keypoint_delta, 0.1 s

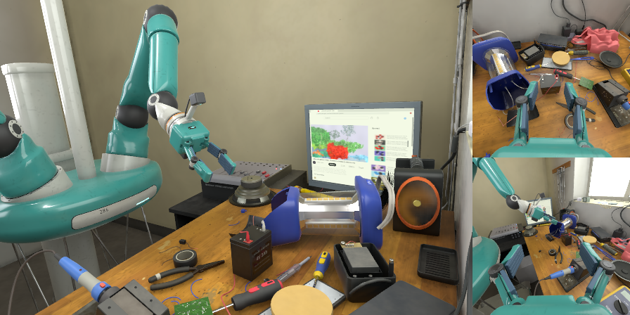R -364 77 416, 85 7 51, 51 6 -86, 96. L -51 159 592, 55 56 -62, -75 0 -66, 48. Camera 1101, -2 23 97, 100 9 0

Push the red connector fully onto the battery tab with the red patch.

R500500500500501499500500499 L500499500497502501498502501
